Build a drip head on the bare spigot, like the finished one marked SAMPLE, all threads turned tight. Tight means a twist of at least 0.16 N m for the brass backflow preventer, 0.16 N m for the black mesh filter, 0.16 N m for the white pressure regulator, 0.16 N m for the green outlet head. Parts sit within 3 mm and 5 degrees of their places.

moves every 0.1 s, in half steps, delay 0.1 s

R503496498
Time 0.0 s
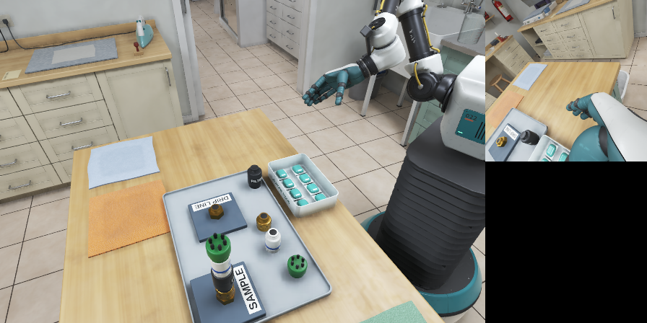C540 R559610451443549434438527574096t515488623i521606624m504606625r487607622l472604602e631553530

B503499503
B510496510
B521491521
B531487531
B540483540
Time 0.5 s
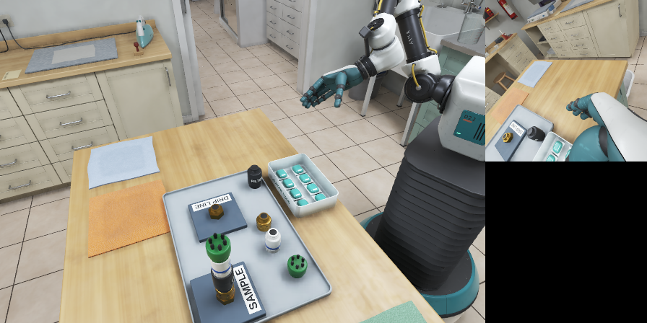C540 R555609444445549432435526571096t515488623i521606624m504606625r487607622l472604602e626553526

B545481545
B548481548
B549481549
B548481548
B543483543
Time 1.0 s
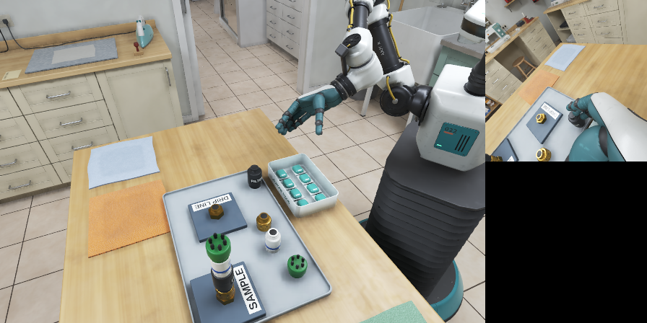C540 R534610407459549423423527558096t515488623i521606624m504606625r487607622l472604602e588552499

B535486536
R508494505 B527489527
B516493516
hold
hold
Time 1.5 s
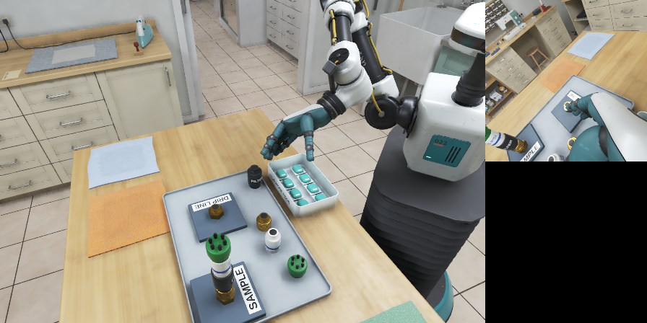C540 R527610388466549420419527552096t515488623i521606624m504606625r487607622l472604602e574553486

hold
hold
hold
hold
hold
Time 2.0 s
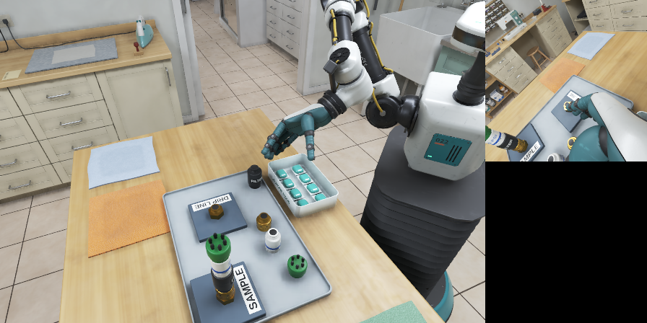C540 R527610389466549420419527552096t515488623i521606624m504606625r487607622l472604602e573553485

hold
hold
R503492501
R503484501e495492503
R504474502e497476502
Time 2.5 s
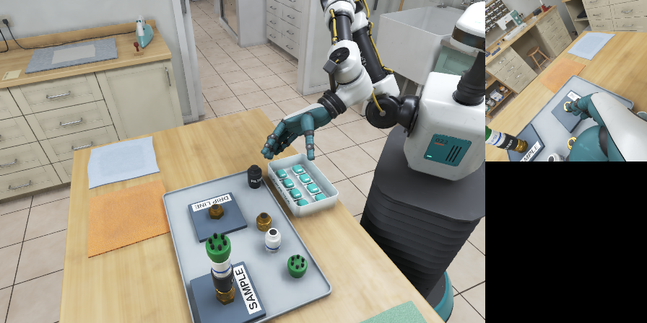C540 R527610389465549420419527552096t515488623i521606624m504606625r487607622l472604602e573553486

R506462501498500501500e502458499
R506456501e501450497
R504448502e503446501
R504434507498500501500e503448512
R508424512497500502500e506454524
